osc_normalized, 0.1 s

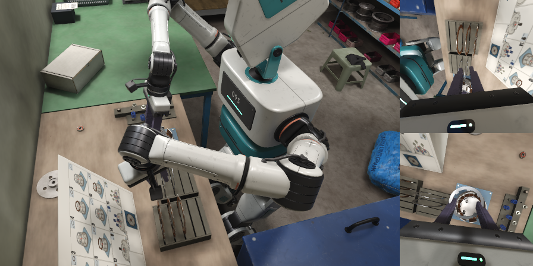R 416 -73 129, 21 3 -98, -6 -100 -4, 60. L 460 153 186, -19 -25 -95, 98 4 -21, 20. Base. Camera 565 572 855, -31 -59 -74, -91 41 5

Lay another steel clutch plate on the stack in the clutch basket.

[-0.032, -0.032, -0.026, -0.006, 0.086, -0.043, 0.03, -0.043, 0.074, -0.030, 0.064, -0.071, -0.068, 0.78, 0.000, 0.000, 0.000]
